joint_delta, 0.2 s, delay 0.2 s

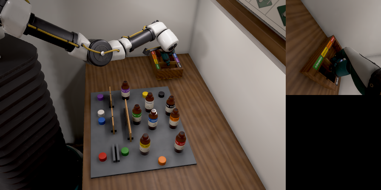R joints 39 31 52 51 -63 -73, 599 -475 62, 24 -22 -95, 73 68 3, 0, tips 15 37 124, 24 53 126, 6 52 126, -10 43 56, -22 41 51. Torso joints 447. Base. Camera -330 -868 735, 64 37 -67, 52 -85 3

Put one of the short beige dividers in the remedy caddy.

R460513597478480585538t500482501i500520500m500522499r500498506l500499503 B500500500
